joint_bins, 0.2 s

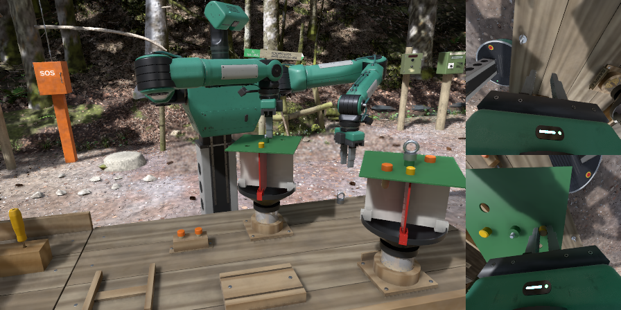R joints 100 9 -89 115 -80 88 42, 384 70 1114, 0 1 -100, -89 45 0, 16. L joints 109 71 -123 126 86 -74 -39, 439 348 986, 0 0 -100, 100 -5 0, 32. Torso joints 700. Base. Camera 1353 -361 1368, -91 28 -29, 30 95 -4

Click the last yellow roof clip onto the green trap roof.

130 128 130 128 130 129 128 1 128 128 128 128 128 128 128 73 128 128 128 128
